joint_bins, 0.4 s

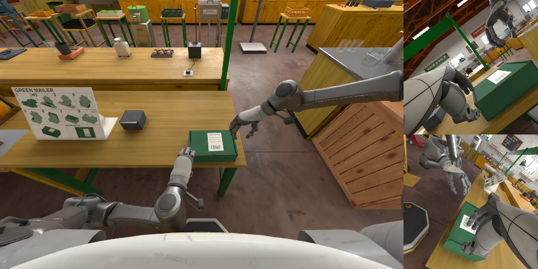R joints 89 72 -116 109 -36 32 105, 499 -180 987, -7 2 -100, 7 100 2, 39, tips 14 23 134, 25 79 136, 6 79 136, -11 79 131. L joints 19 32 -86 132 -52 -92 80, 404 49 923, 57 -6 -82, -81 10 -58, 44, tips 14 -21 134, 25 -81 135, 7 -81 136, -11 -82 132. Torso joints 771. Base. Head 0 52. Camera 130 -1 1463, 62 0 -78, 0 -100 0

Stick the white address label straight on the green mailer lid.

128 129 128 128 128 129 127 97 128 128 128 128 128 128 128 128 128 128 128 128 128 130 128 130 128 128 129 110 128 128 128 128 128 128 128 128 128 128 128 128 128 128 128 128 128 128
